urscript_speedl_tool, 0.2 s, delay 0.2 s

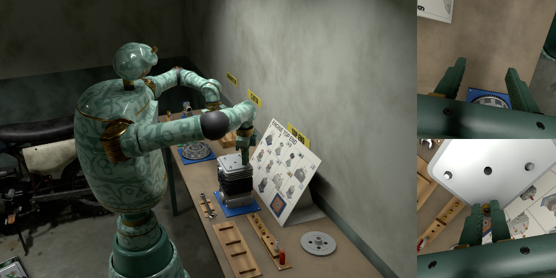R 100 764 1315, 0 100 1, 31 -1 95, 12. L -7 770 1582, 7 98 -20, -97 1 -26, 56. Base. Camera 976, -3 45 89, 100 6 0

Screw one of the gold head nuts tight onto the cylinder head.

speedl(in_tool([0.000, 0.002, 0.000, 0.01, 0.04, 2.24]), a=5) # right
rq_move(239) # right
speedl(in_tool([0.000, 0.000, 0.000, 0.00, 0.00, 0.00]), a=5) # left
rq_move(126) # left
set_base([0.000, 0.000, 0.00])
